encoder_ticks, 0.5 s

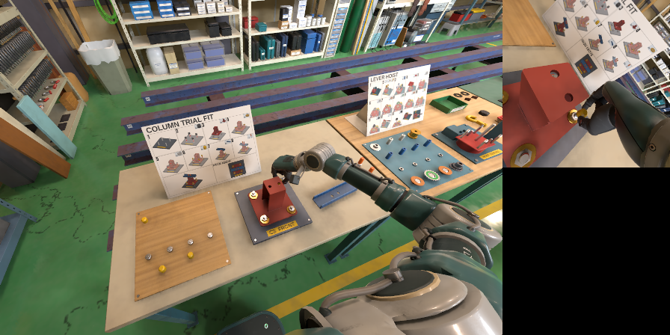R joints 16 61 -28 99 66 -48 -11, 518 -293 950, 2 0 -100, 86 50 2, 6, tips 16 32 124, 17 60 125, 7 45 63, -10 43 56, -22 42 51. Torso joints 840. Base. Head -20 49. Camera 126 -32 1558, 61 -22 -76, -34 -94 0
2234,2738,1725,3180,2801,1499,1925,6,16,32,124,17,60,125,7,45,63,-10,43,56,-22,42,51,840,0,0,2048,1820,2608

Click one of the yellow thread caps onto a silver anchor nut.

2219,2732,1724,3174,2788,1528,1919,0,18,48,119,19,44,119,7,45,63,-11,43,55,-22,42,51,840,0,0,2048,1821,2608
